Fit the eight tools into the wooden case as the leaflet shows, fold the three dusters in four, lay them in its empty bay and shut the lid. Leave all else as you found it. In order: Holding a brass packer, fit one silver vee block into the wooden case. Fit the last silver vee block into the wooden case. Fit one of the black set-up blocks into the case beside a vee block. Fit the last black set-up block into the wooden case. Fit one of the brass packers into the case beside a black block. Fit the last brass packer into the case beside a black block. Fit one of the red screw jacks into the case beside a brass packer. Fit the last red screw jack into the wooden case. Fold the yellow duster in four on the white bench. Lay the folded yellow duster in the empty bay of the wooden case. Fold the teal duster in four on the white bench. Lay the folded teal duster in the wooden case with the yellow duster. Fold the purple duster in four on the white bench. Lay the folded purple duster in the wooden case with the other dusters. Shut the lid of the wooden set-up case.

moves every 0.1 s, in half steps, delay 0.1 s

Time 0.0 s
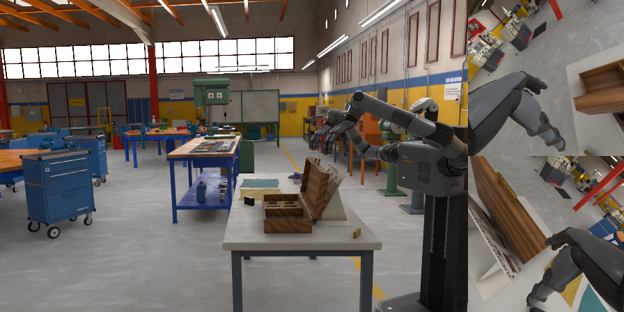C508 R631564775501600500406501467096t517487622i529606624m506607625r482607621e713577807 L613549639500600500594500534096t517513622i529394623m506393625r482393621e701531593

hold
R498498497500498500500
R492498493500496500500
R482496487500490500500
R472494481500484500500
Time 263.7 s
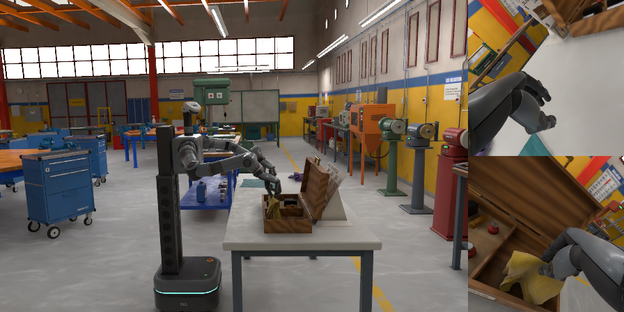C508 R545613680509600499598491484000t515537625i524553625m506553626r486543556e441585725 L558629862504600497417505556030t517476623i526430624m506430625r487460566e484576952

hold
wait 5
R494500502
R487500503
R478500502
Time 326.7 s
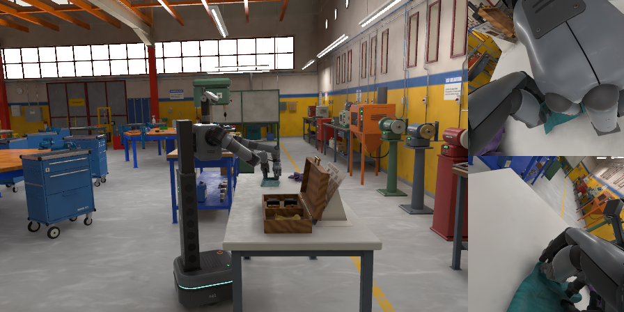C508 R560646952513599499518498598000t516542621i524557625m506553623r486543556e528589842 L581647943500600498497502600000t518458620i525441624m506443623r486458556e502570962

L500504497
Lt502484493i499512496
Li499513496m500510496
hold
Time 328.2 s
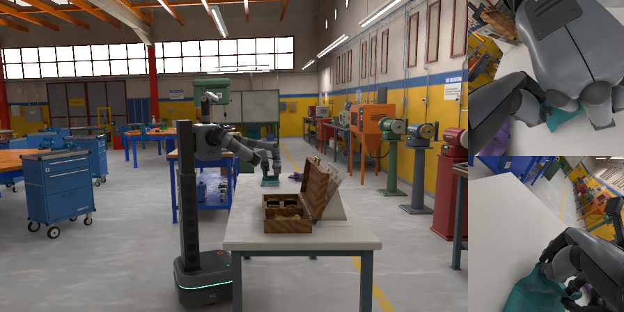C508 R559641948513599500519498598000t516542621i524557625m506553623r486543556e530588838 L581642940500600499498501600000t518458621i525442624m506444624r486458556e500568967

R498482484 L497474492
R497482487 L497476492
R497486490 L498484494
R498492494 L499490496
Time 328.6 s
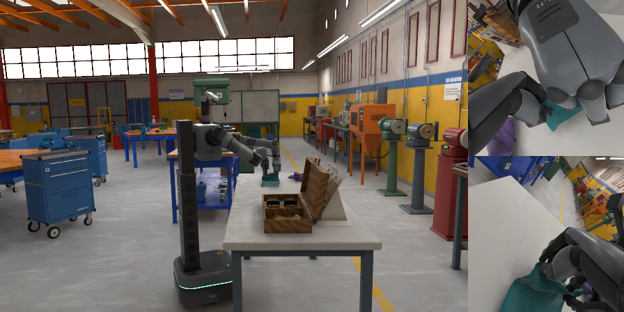C508 R559637945513599500519498598000t516542621i524557625m506553623r486543556e531588834 L580636938500600499498501600000t518458621i525442624m506444624r486458556e498566971

L499494498
hold
hold
hold
R499496496 L499498496
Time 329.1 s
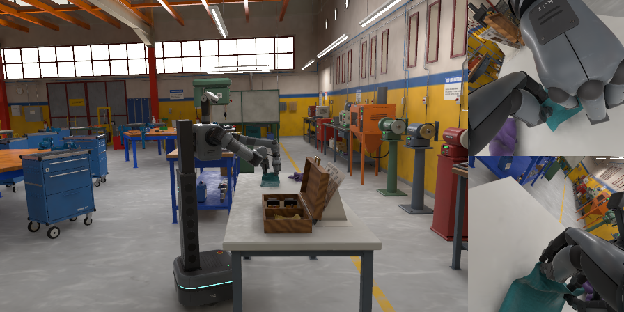C508 R559636945513599499519498598000t516542621i524557625m506553623r486543556e532588833 L580635938500600498498502600000t518458621i525442624m506444624r486458556e498565971

R498492491 L498496491
R496486483 L497492487
R494482477 L495488481
R494478469 L494484477
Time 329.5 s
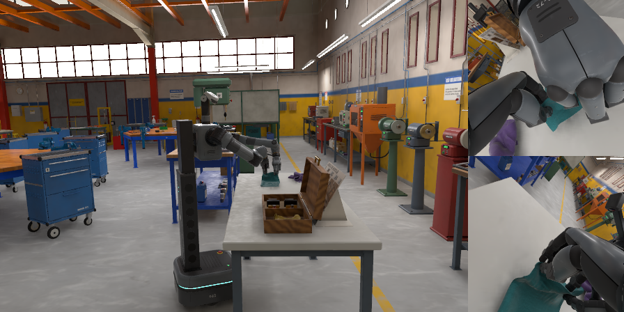C508 R558634942513599499519498598000t516542621i524557625m506553623r486543556e532587830 L579634936500600498498502600000t518458621i525442624m506444624r486458556e498565972

R492474468 L494482474e501488507
R491474466 L494482474
R491474466 L494482474
R493472465 L493482472
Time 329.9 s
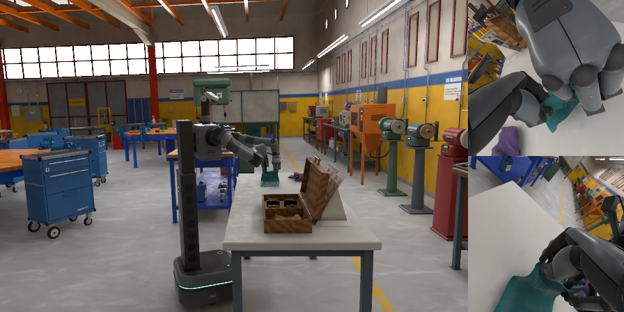C508 R557629936513599500519498598000t516542621i524557625m506553623r486543556e533587824 L578631931500600499498501600000t518458621i525442624m506444624r486458556e497563973

R494474467 L493482472
R493480465 L493486472
R491486463 L493490472498500501500
R491496463 L494496469
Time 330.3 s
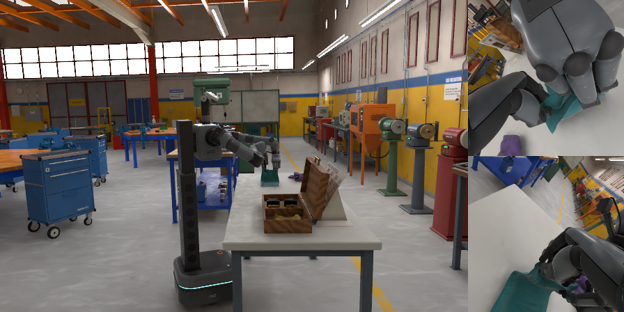C508 R555624929513599500519498598000t516542621i524557625m506553623r486543556e533586817 L577628925500600499498501600000t518458621i525442624m506444624r486458556e497562974

R493504462 L494502467497498500500
R492512461 L494510467
R492514461 L492512468500498500500
R493516459 L492512468500498500500e502500496
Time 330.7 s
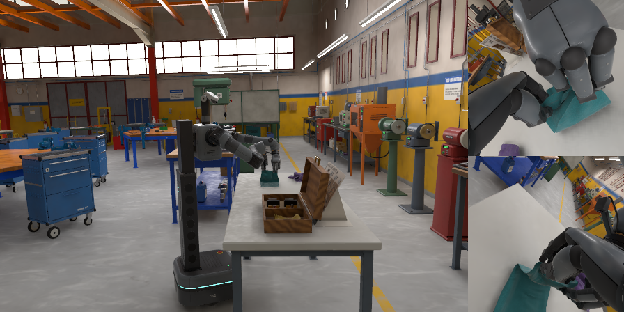C508 R553624921513599500519498598000t516542621i524557625m506553623r486543556e531586809 L576628918500600497497503600000t518458621i525442624m506444624r486458556e497563974

R494516461 L492512468499498498500
R493518462 L494512469497498500500
R493520465 L494514469
R494520469 L496516473500498500500
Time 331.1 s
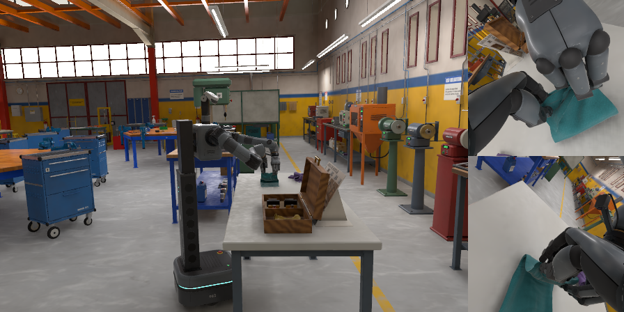C508 R552628911513599500519498598000t516542621i524557625m506553623r486543556e527587798 L574631911500600496495504600000t518458621i525442624m506444624r486458556e498564972

R495522471 L496518475
R495524471 L495518478499498498500
R494524474 L495518478
R494526477 L495518481
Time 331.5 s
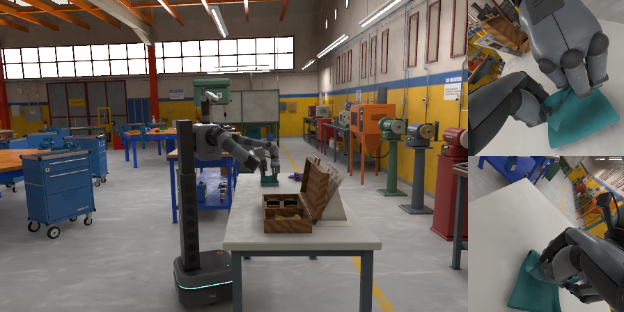C508 R551633906513599500519498598000t516542621i524557625m506553623r486543556e524588794 L573634906500600496494504600000t518458621i525442624m506444624r486458556e498566971

R495524478 L495520481
R496526475 L495520481498498501500
R496524475 L497520480
R494522479 L496516483
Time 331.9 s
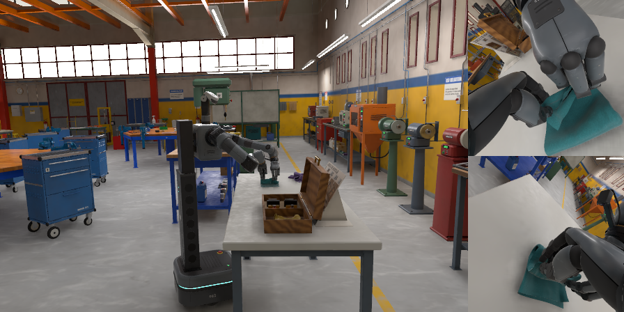C508 R550638900513599500519498598000t516542621i524557625m506553623r486543556e521588789 L572639902500600495493505600000t518458621i525442624m506444624r486458556e499568969

R496518483 L496514485499500498500
R497514487 L497510490
R498510491 L499506493
hold
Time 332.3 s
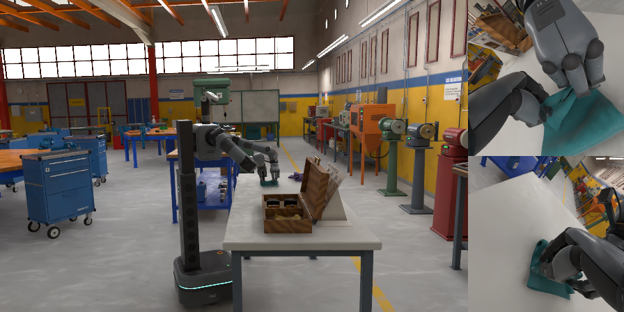C508 R549642896512599500519498598000t516542621i524557625m506553623r486543556e518588786 L572642898501600495493505600000t518458621i525442625m506444624r486458556e499570967

hold
hold
Rt503517493i499488495m500493496r500500501 L498500501t501485494i499511496m500508496r500500501
Rt502505498i500496498m500500499r500499504 Lt500496498i500504498m500501498r500501504
Rt501491502i501505500m500509501r500498508 L500502500t499510502i500495500m500493501r500501505
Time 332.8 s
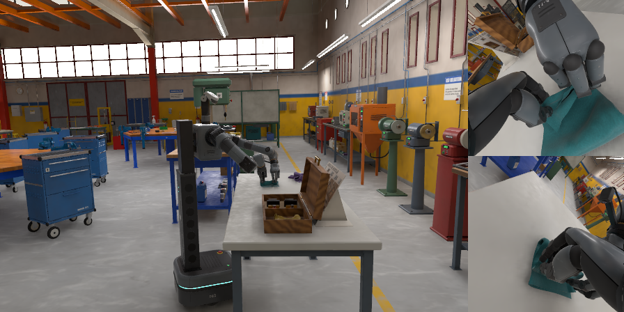C508 R549643896512599499519498598000t516542621i524557625m506554623r486543557e518589786 L572642898501600495493505600000t518458621i525442625m506444624r486458557e499571967

Rt500485502i501509500m500512501r500500507 Lt499515503i501493500m500490501r500503507
Rt500484502i501510500m500511501r500500506 Lt499517503i501492501m500490502r500502507
Rt500491501i501506500m500506501r500499503 Lt499509501m500495500r500501505
Ri500501500 Lt500503500i500498500m500499500
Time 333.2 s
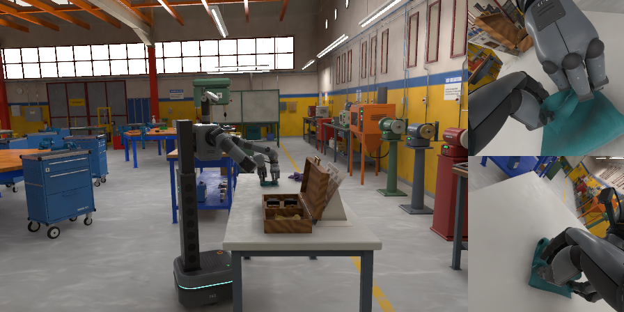C508 R549643896512599499519498598021t517528623i525566624m506566624r487541565e518589786 L572642898501600495493505600022t517472624i525434625m506434625r487461565e499571967

R500500500r500499501
R500502500m500499500 Lt500499500
R500504500t500501500 L500502500
R500504500 L500504500
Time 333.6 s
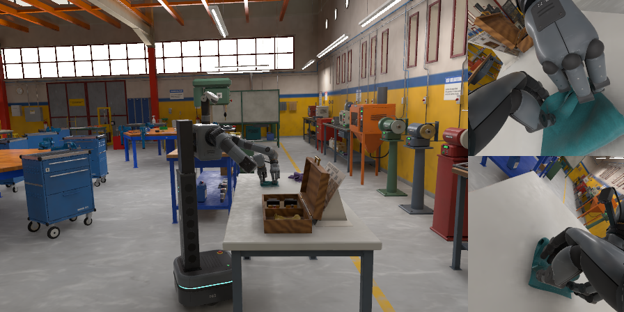C508 R549643896512599499519498598023t517527624i525566624m506567625r487540567e518589786 L572642898501600495493505600023t517473624i525433625m506434625r487460567e499571967

R500504500 L500504500
R499504498 L499504498e504494499
R499502496 L498502494
R498500488 L498500488
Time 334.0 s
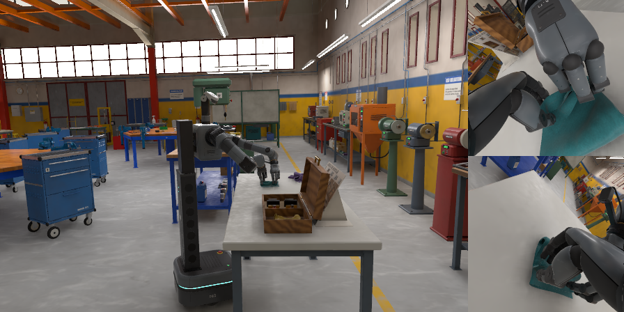C508 R549644896512599499519498598022t517528624i525566624m506566625r487540567e517589786 L572643898500600495493505600023t517472624i525433625m506434625r487460567e499571967

R499498483 L499498480
R498496478 L499498473
R498494476e498480478 L498496471
R498488478t500496500i500504500m500504500 L498488476500498500500t500504500i500497500m500496500
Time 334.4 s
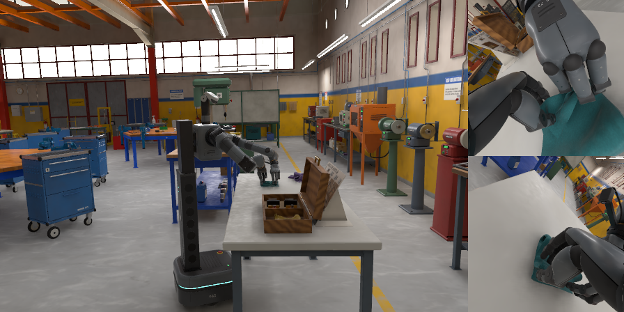C508 R548644893512599499519498598021t517528624i525566624m506566625r487540567e516588783 L571643894500600495493505600023t517472624i525433625m506434625r487460567e500570965

R499478486 L500478484500496500500
R498466494 L499468496500496500500i500497500m500497500
R500456500 L498456504500496500500
R499450506 L500450510500494500500
